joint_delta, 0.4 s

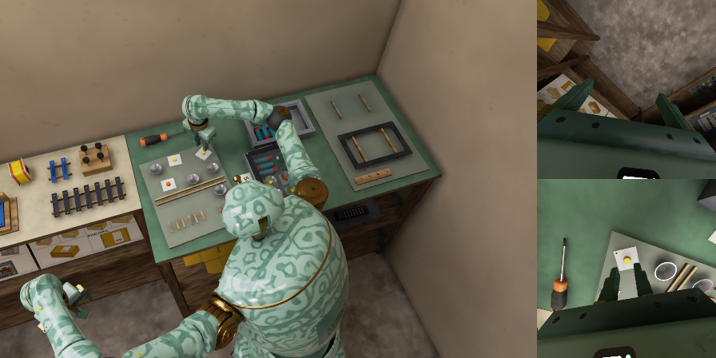R joints 118 43 -76 89 144 -136 7, 619 -249 864, 0 0 -100, -100 -2 0, 26. L joints 7 126 11 99 152 -92 42, 525 440 880, -1 -1 -100, -1 100 -1, 110. Torso joints 90. Base. Camera -64 423 2138, 27 -46 -85, -82 -57 5

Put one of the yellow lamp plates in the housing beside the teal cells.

R450510512523445530482500 B500500500
